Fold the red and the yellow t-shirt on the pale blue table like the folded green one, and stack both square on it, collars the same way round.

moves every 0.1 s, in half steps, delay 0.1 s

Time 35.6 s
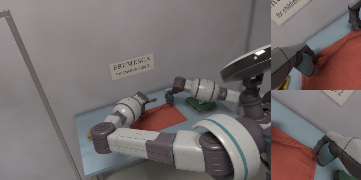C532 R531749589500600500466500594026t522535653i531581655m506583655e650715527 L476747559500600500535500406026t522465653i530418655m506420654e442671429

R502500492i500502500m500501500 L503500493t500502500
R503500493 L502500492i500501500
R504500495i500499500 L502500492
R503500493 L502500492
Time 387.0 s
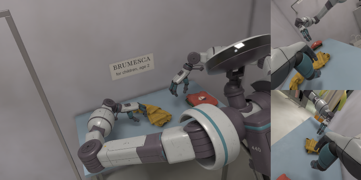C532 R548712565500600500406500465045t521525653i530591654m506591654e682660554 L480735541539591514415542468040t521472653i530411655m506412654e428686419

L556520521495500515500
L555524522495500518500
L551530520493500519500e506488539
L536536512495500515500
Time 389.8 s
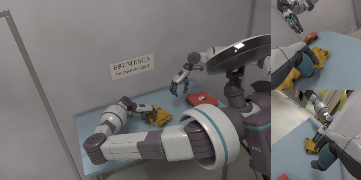C532 R548712565500600500406500465045t521525653i530591654m506591654e682660554 L494748546524597509409525466012t522461653i530431654m506425654e431687429

Lt499496500m500505500
Lt499496500i500505500m500505500
Lt500496500i500506499m500505500
Lt500495500m500505500
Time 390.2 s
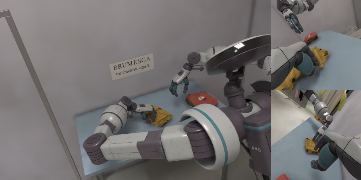C532 R548712565500600500406500465045t521525653i530591654m506591654e682660554 L494748546524597509409525466002t521456653i530437655m506431654e431687429

Lt500495500m500505500
Lt500495500m500505500
Lt500494500m500505500
Lt500494500m500504500
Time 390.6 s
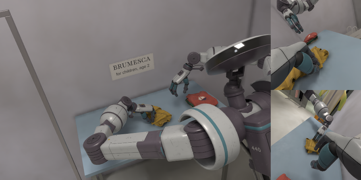C532 R548712565500600500406500465045t521525653i530591654m506591654e682660554 L494748546524597509409525466000t521453654i530438655m506437655e431687429

L502498499t500493499
Lt500495499
L503498501t501488496i499509497m500503498
Lt503477491i499516493m501507496
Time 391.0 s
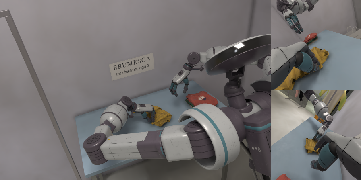C532 R548712565500600500406500465045t521525653i530591654m506591654e682660554 L495748546524597509409525466000t521451654i530437655m506439655e431687429

Lt504467485i498523489m501510494
L501498502t505466485i498524489m501510495
hold
Lt505468485
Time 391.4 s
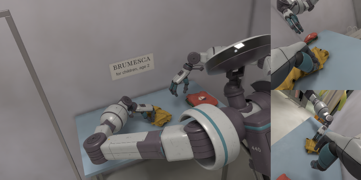C532 R548712565500600500406500465045t521525653i530591654m506591654e682660554 L495748547524597509409525466000t520447653i531438655m506441653e431687429

L502500499m501509495
hold
L501498502
L501498502
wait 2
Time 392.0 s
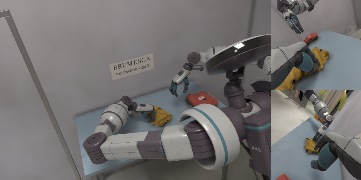C532 R548712565500600500406500465045t521525653i530591654m506591654e682660554 L495747547524597509409525466000t520447653i531438655m506441653e431687430

L500498500
hold
hold
hold
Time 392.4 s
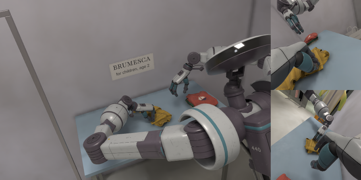C532 R548712565500600500406500465045t521525653i530591654m506591654e682660554 L495747547524597509409525466000t520447653i531438655m506441653e431687429

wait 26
L502500499502500496500t505469485i497522489m501508495
L501498497503500493500t504481492i498511495m501500498
L500498496503500491500t502504498i499494499m500487501
L499498498503500491500t501517501i499484501m499477504
L501500497502500489500t501519501i500484500m500481502
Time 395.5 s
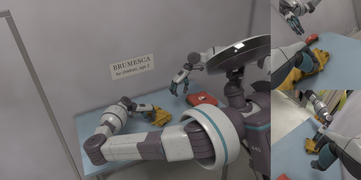C532 R548712565500600500406500465045t521525653i530591654m506591654e682660554 L495747546528595511411530467000t520448652i530435655m506435653e431689428

L502498499504500488500t500514501i500486500m500489500
L501498497505500490500e501508490
L501500497503500491500
L499496498503500491500
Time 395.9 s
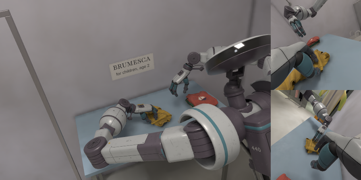C532 R548712565500600500406500465045t521525653i530591654m506591654e682660554 L496746546535593513413538468025t521465653i530419654m506419655e432691426

L501498497502500489500
L501498497505500490500
L501500497503500491500
hold
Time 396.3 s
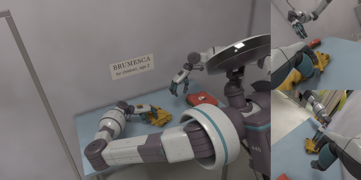C532 R548712565500600500406500465045t521525653i530591654m506591654e682660554 L496746546542589516416545469026t521465653i530418654m506419654e432694424

L502500499501500497500
hold
hold
hold
